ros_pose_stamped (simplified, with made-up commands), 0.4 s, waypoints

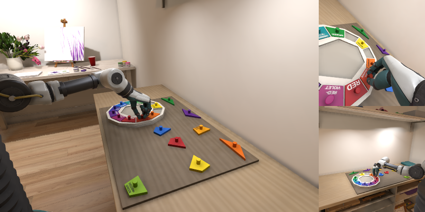R 657 -200 47, 4 -1 -100, 99 -16 4, 6, tips 15 35 125, 24 57 126, 6 55 126, -10 41 64, -21 39 58. Base. Camera 250 -825 407, 58 71 -39, 77 -64 -3
pose: {position: {x: 0.6570, y: -0.2005, z: 0.0468}, orientation: {x: 0.763, y: 0.646, z: 0.013, w: 0.018}}
gripper: {position: 0.0063}
thumb: {thumb_x: 0.0146, thumb_y: 0.0346, thumb_z: 0.1245}
index: {index_x: 0.0236, index_y: 0.0569, index_z: 0.1263}
middle: {middle_x: 0.0061, middle_y: 0.0550, middle_z: 0.1255}
ring: {ring_x: -0.0100, ring_y: 0.0406, ring_z: 0.0640}
little: {little_x: -0.0213, little_y: 0.0391, little_z: 0.0579}
base: {forward: 0.0000, left: 0.0000, turn_left: 0.000}

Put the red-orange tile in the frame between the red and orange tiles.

pose: {position: {x: 0.6573, y: -0.2004, z: 0.0579}, orientation: {x: 0.763, y: 0.646, z: 0.013, w: 0.018}}
gripper: {position: 0.0246}
thumb: {thumb_x: 0.0146, thumb_y: 0.0263, thumb_z: 0.1245}
index: {index_x: 0.0235, index_y: 0.0662, index_z: 0.1258}
middle: {middle_x: 0.0061, middle_y: 0.0662, middle_z: 0.1255}
ring: {ring_x: -0.0100, ring_y: 0.0406, ring_z: 0.0650}
little: {little_x: -0.0213, little_y: 0.0391, little_z: 0.0589}
